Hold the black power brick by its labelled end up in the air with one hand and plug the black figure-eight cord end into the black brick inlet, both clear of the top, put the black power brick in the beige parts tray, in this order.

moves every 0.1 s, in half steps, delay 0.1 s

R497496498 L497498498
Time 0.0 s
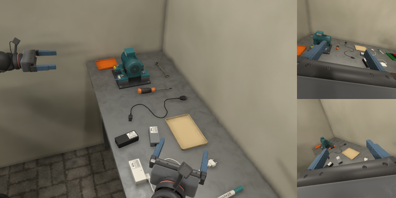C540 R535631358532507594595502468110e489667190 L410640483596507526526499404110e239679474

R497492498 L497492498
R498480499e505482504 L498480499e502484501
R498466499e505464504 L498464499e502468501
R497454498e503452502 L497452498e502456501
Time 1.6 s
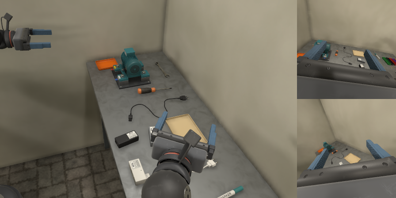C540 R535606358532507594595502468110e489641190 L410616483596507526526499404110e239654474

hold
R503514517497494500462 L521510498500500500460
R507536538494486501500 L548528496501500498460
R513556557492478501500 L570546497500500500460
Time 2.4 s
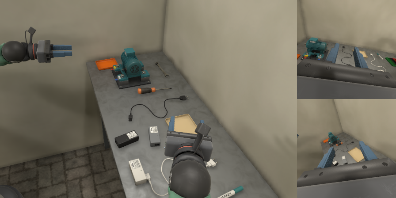C540 R538624376509518598600502491072e506645201 L432630482596507526526499403042e259666483

R484552555486468499500 L579558494
R482548551485468497500 L578560495
R479546552485466497500 L579560494500502500500
R479544549484466498500 L575558493498512506500
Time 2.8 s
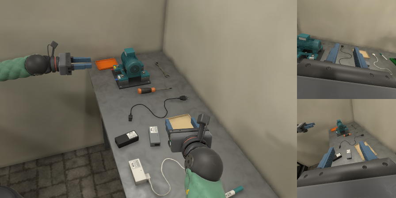C540 R535637389484529594599501516072e521650214 L451644482596507526526499403042e278680488

R478540543485468497500 L566552489498524513500
R476538542486468495500 L555546486498530516500e530422527
R474536538488468493500 L543540489500532517500e525402526
R475532534488470493500 L534534491500530517500e527392525
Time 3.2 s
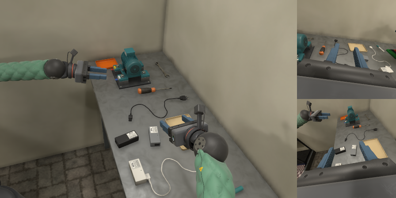C540 R531645398465538585593502538072e533649228 L465655480598515511511499401042e289675492

R477528531488474493500 L529528491500528517500e531378523
R483520523492480494500 L518518493500522513500e528390516
R489508512495488496500 L508506496500512507500e516424509
R492500504497494498500 L501502496499506504500e516452505
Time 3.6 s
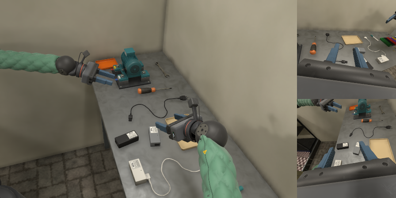C540 R527652405451547573583501555072e541646240 L472662478596527491491500400042e293652496

R493498502498496499500 L499498494500504503500e518466503
R493500502 L500500497e515470503
R496500502498498499500e507492510 L501500498502502501500e515468503
R496502502498496499500e510500517 L507502490502504501500e526448502
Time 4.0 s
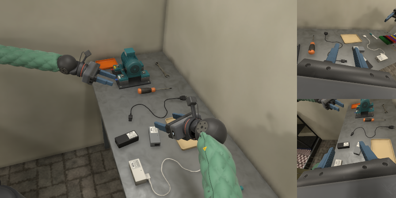C540 R526653406448548571581502558072e543645242 L473663478595529488487499401042e295643496

R495500504498496499500 L522502477500506500500e544402500
R494500501498496499500 L525504473499504502500e556370494
R494498501500496497500 L513504482500504503500e557354483
R493500502500496497500 L495504496e550346472
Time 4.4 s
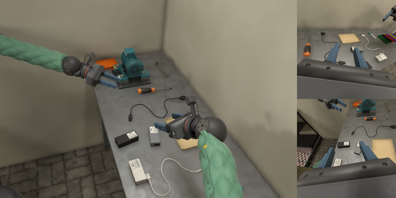C540 R526654407447550568579502561072e544646244 L478665474594529484484499401042e301625496

R492500504498496499500 L480498513502500504500e551336458
R493500502 L477498515501502506500e544364458
R493500502498496499500 L486498509e544410468
R495500504 L497502500500502503500e541452481
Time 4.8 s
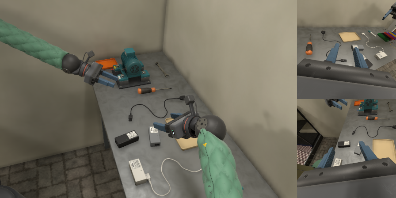C540 R525655407445551567578501563072e545645246 L474665478593531483482499402042e308595489

R496500505498496499500 L502502497500504503500e538470489
R495500504 L502500497500504503500e538470489
R493500502500496497500 L500502497502504504500
R491504506498492496500 L504504495502508504500e553458479
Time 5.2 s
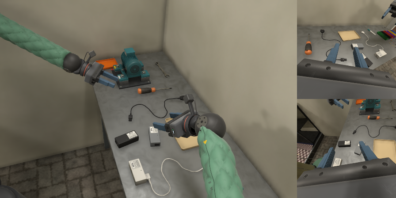C540 R524656409444552564576502565072e546644248 L475666478592533480479499402042e313587486

R483516517495480494500 L514514491503518510500e591440465
R477526528492470491500 L522526491507528515500e616436457
R475530531488468489500 L523530492507532518500e616454461
R473530530490468487500 L518530493509532519500e600480472
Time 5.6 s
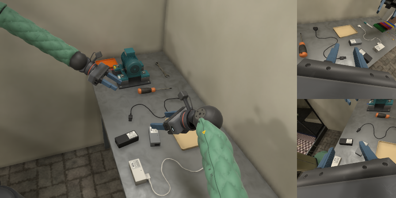C540 R521661413437558552564501577072e550643257 L479670476585542467464500407042e327574479

R469526529492468487500 L513524492510532517500e586496481
R467524525493466485500 L512522491510532517500e580512489
R471522523493466485500 L513520492511532516500e572524496
R472524524493466485500 L515522493512532514500e569532501
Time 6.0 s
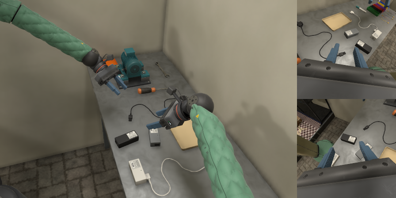C540 R515667419433567531542501591072e556639274 L483677475568555451442500418042e343571474

R475524524495468486500 L514522495512532514500e561538505
R473524523496468485500 L509522494513532512500e557546507
R472524524497468483500 L508520496514532511500e553548509
R472522524499468484500 L508520496514532511500e552554511
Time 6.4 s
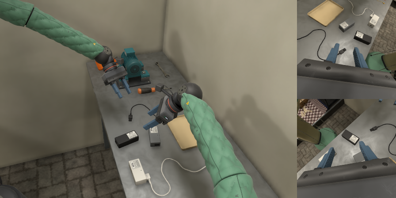C540 R510674425435575512519501598072e559637291 L486682474549566443424500435042e354577474

R473522523499468484500 L507520498514532511500e549556511
R476524519499468484500 L507522498516530509500e546558512
R474522518501466486500 L507518498517530507500e543560512
R474524518503466485500 L506518499517532507500e540564512
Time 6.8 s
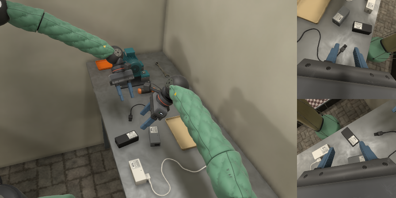C540 R505680430443582496493501600072e561635306 L488688474529576442411500455042e361585476

R476524519503468485500 L506520499518532506500e543562509
R479524519503468485500 L506520499519532504500e547550500
R480526517503468485500 L503518500518532503500e547546497
R479526515505470486500 L502518501518530503500e544544498
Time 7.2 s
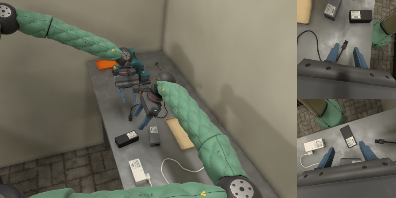C540 R501686434455588485469500595072e560634319 L490693474512584448402500479042e368594478

R482524514507472488500 L502516501516526502500e546532492
R486524512504478491500 L500516500512522501500
R487530508502488494500 L500518500510516500500
R488530506502494497500 L500518500507510500500
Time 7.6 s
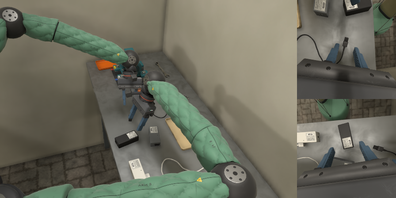C540 R497692437465592480451500587072e559634329 L491697475501590455400500497042e374597476

R493516502 L498510499503506500500
hold
hold
hold
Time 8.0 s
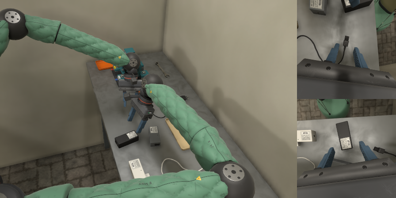C540 R497696438466592481450500586072e559635331 L491699475500590457400500501042e375598476

L498496499
L498496499
R496494499 L497494498
hold
hold
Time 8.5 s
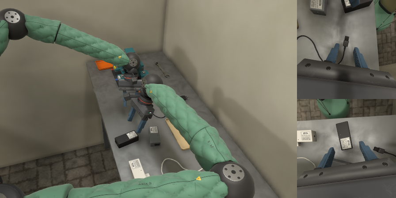C540 R497696438466592481450500587072e559635331 L491699475500590457400500501042e375598476

hold
R494516495 L498520493
R492536491 L498544486500498500500
R493546490 L500552487e530542500
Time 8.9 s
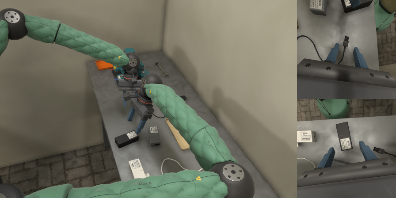C540 R496697438466592481450500586072e559636331 L491701474500590457400500501042e376599476

R493546492500502500500 L499544492500500500496e528540499
R495542494 L498536493
R495534496500500500491 L496526495
R495524496 L497510498
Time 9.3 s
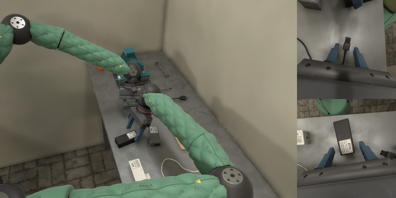C540 R495708436466592481450500587072e560640330 L491712472500590457400500501041e378604477

R497518498
R498510499
hold
hold
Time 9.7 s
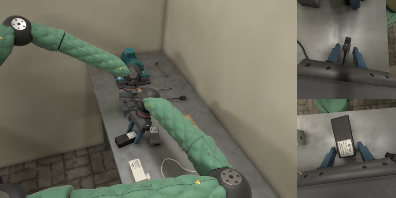C540 R495713436466592480450500587063e560642330 L491714472500590457400500501038e378605477

R496496499500500500468 L498498499500500500462
hold
hold
hold
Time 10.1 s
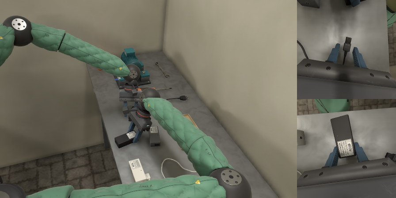C540 R495713436466592480450500587045e559642330 L491714472500590457400500501037e379606477

R498496499
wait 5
L496496499
hold
hold
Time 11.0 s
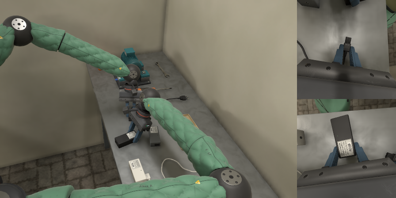C540 R495713436466592480450500587045e560642330 L491714472500590457400500501019e378606477

hold
R500474500 L497476500
R503450502500502500500 L498454503500498500500
R510438507500512500500e499476502 L501442506500488500500e503484492
R516440512500524500500 L504442508500476500500
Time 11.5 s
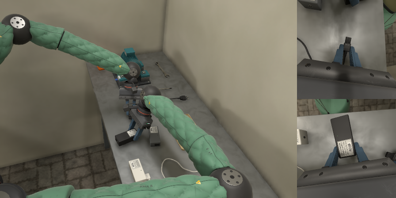C540 R496708436466592481451500587045e560641330 L491709473500590457400500500019e377603477

R524448515500530500500 L506448512500470500500
R525460516500534500500 L508454513500468500500
R527468517500536500500 L508462513500466500500
R529470519500538500500 L509464512501464498500e494494501
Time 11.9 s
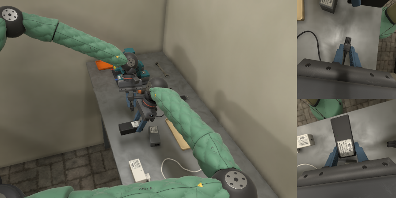C540 R501697439463592489471500596045e560636326 L493698475508590458402500479019e374595475

R527474517500538500500 L510466510501466498500e492506507
R527476517500538500500 L510468510500466500500e498506503
R527480520500536500500 L511472508500466500500
R529482519500536500500 L515474506501468498500
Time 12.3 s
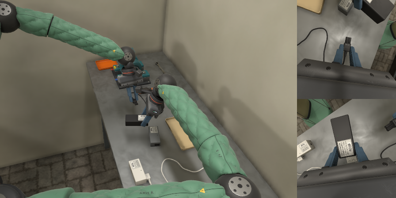C540 R507693443461592498496500600045e560635321 L495692477518591462410500457019e369591476

R531484518500536500500e500492497 L516478502501468498500
R531486518501536498500e500492497 L517482500500470500500
R531484518501538498500 L517486497500474500500
R533486519500536500500 L516488495501478498500
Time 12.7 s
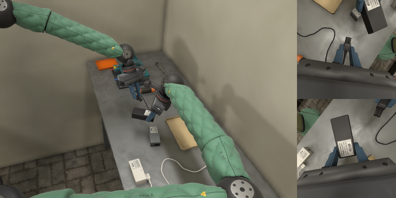C540 R515690448462592510528500596045e560633318 L500687479528591468425500434019e370585472

R533490519500534500500 L517492490501484498500
R529492519500534500500 L517496487500488500500
R527492517500530500500 L509498492
R525492513503526500500
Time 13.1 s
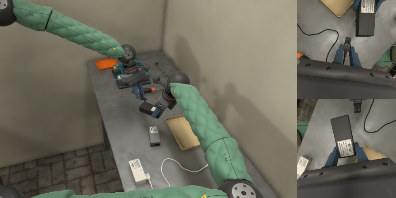C540 R522688453466592520553501585045e560633317 L504686477532591473435500424019e373582469

R522494511501518498500
R520494510500512500500
R510496507
R502496501
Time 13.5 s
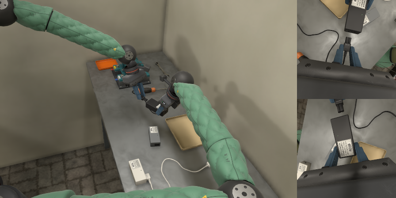C540 R528687456470592525565500576045e560633316 L505686477532591473435500424019e373582469

R498496499501500498500
hold
L497496498
hold
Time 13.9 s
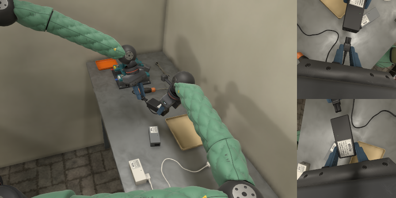C540 R529688456471592526565500576045e561633316 L505686477532591473435500424019e373582469

hold
L508496499498502499500
L517496497e532530501
L516498495e534526498
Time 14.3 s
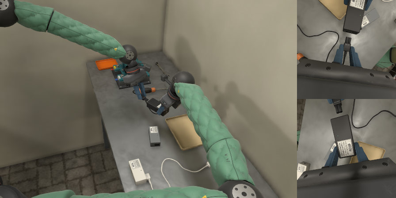C540 R529688456471592526565500576045e561633316 L506686477532590472435500424019e373582469

L513498492e528524499
L505498494e522524501
Le516522502
hold
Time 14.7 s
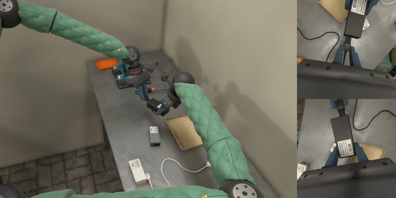C540 R529688456471592526565500576045e560633316 L509687476532590472434500424019e376583468

hold
L498494499
L500494497
L501496496
